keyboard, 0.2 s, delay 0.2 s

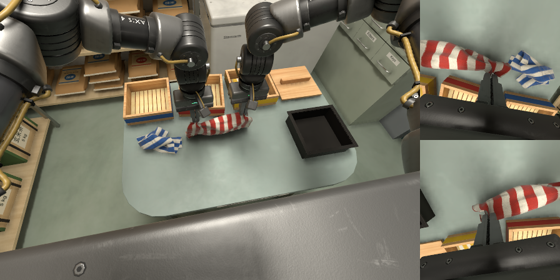R 114 532 414, 0 100 0, -98 0 -19, 2. L -49 532 385, 0 100 1, -98 0 -19, 2. Camera 677, 0 87 49, 100 0 0

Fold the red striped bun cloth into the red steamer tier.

R> d2 f8 s12 x2 L> d2 f8 s11 x1
